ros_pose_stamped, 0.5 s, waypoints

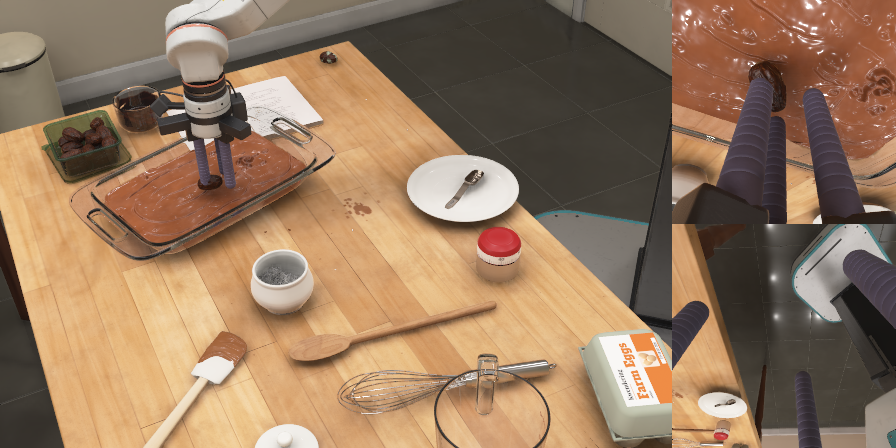R 433 41 252, 0 0 -100, 0 -100 0, 116. L 612 710 62, 0 0 -100, 17 -99 0, 30. Camera -8 1716 892, 30 -72 -63, -94 -35 -5
right_pose: {position: {x: 0.4333, y: 0.0408, z: 0.2516}, orientation: {x: 1.000, y: 0.000, z: -0.001, w: 0.001}}
right_gripper: {position: 0.1160}
left_pose: {position: {x: 0.6123, y: 0.7100, z: 0.0624}, orientation: {x: -0.996, y: -0.085, z: 0.000, w: 0.000}}
left_gripper: {position: 0.0300}

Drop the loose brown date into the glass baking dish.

right_pose: {position: {x: 0.4334, y: 0.0409, z: 0.2516}, orientation: {x: 1.000, y: 0.000, z: -0.001, w: 0.000}}
left_pose: {position: {x: 0.6126, y: 0.7100, z: 0.0695}, orientation: {x: -0.996, y: -0.085, z: 0.001, w: -0.001}}
left_gripper: {position: 0.0580}
